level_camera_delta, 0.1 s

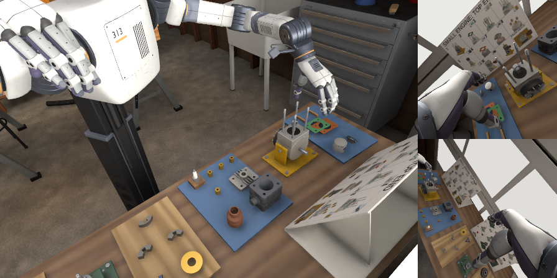R -240 173 363, 0 100 0, 91 0 -41, 96, tips 15 -12 123, 21 106 124, 4 106 125, -13 107 122, -28 104 102. L 268 514 705, 1 100 -1, -55 1 84, 96, tips 15 12 123, 21 -106 124, 4 -106 126, -13 -106 122, -28 -104 103. Base. Camera 668, -7 67 74, 99 10 0

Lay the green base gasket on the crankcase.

R500500500 L523542526500502500500t500500500i500500500m500500500r500499500l500499500 B500500500
